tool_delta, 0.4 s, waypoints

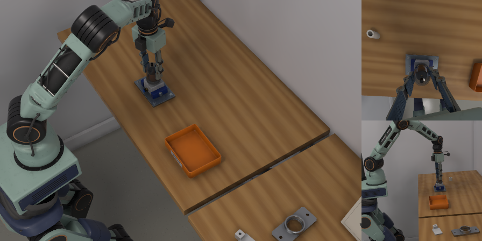R -143 1395 1355, 0 100 0, 77 0 -64, 44. Camera 1499, -3 78 63, 100 3 0

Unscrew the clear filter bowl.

R500500500500500500513
